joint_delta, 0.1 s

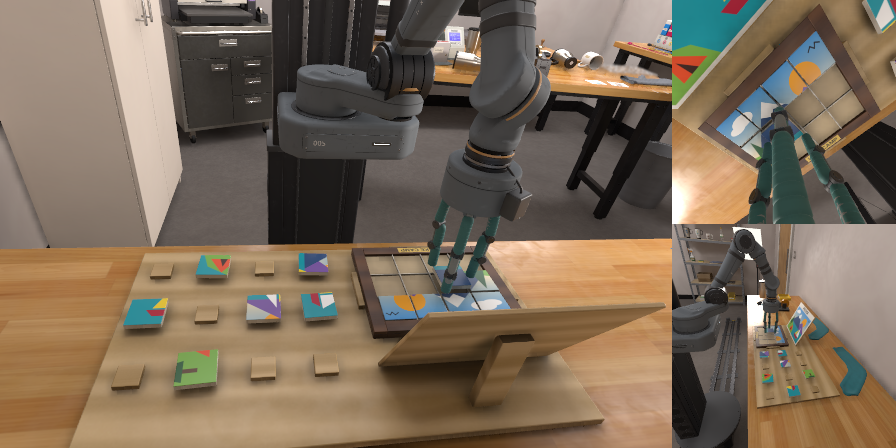R joints -50 40 25 126 -8 33 1, 451 168 55, -1 0 -100, 0 -100 0, 59. Torso joints 736. Base. Camera 931 -130 483, -81 16 -56, 14 99 8

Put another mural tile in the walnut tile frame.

R499502505501502493506489
